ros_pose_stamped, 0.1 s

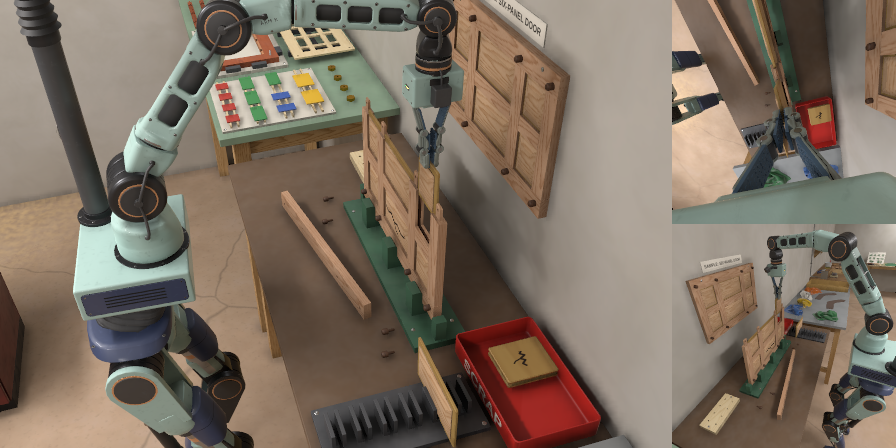R 584 -78 1199, -1 -3 -100, 100 6 -1, 4. Base. Camera 199 -1180 1953, 14 77 -62, 98 -21 -5
pose: {position: {x: 0.5837, y: -0.0782, z: 1.1993}, orientation: {x: 0.684, y: 0.729, z: -0.013, w: 0.005}}
gripper: {position: 0.0045}
base: {forward: 0.0000, left: 0.0000, turn_left: 0.000}

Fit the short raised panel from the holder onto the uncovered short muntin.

pose: {position: {x: 0.5837, y: -0.0782, z: 1.1703}, orientation: {x: 0.684, y: 0.729, z: -0.013, w: 0.005}}
gripper: {position: 0.0000}
base: {forward: -0.0001, left: 0.0000, turn_left: 0.000}
